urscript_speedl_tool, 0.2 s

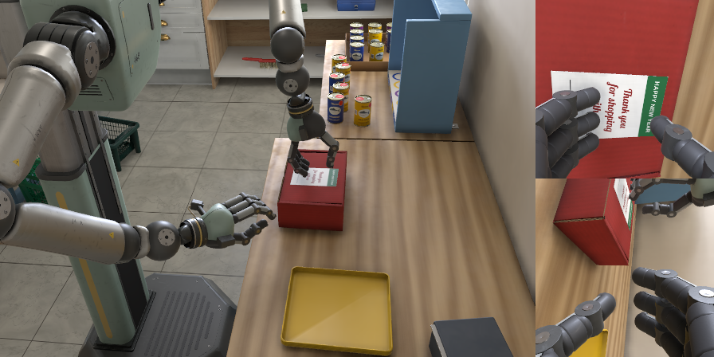R -50 721 862, 81 24 53, 20 -97 13, 15, tips 0 -17 145, 23 16 147, 0 16 146, -23 15 147. L 84 728 1068, 23 97 -5, 96 -24 -15, 44, tips 0 32 145, 23 -30 147, 0 -30 146, -23 -30 146. Base. Camera 1642, -3 58 81, 100 5 0

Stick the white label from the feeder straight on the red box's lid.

speedl(in_tool([0.003, 0.002, -0.004, 0.00, 0.00, 0.00]), a=5) # right
rq_move(224) # right
set_thumb([0.000, 0.000, 0.000]) # right
set_index([0.000, 0.000, 0.000]) # right
set_middle([0.000, 0.000, 0.000]) # right
set_ring([0.000, 0.000, 0.000]) # right
speedl(in_tool([0.004, -0.096, 0.028, 0.00, 0.00, 0.00]), a=5) # left
rq_move(166) # left
set_thumb([0.000, 0.000, 0.000]) # left
set_index([0.000, 0.000, 0.000]) # left
set_middle([0.000, 0.000, 0.000]) # left
set_ring([0.000, 0.000, 0.000]) # left
set_base([0.000, 0.000, 0.00])
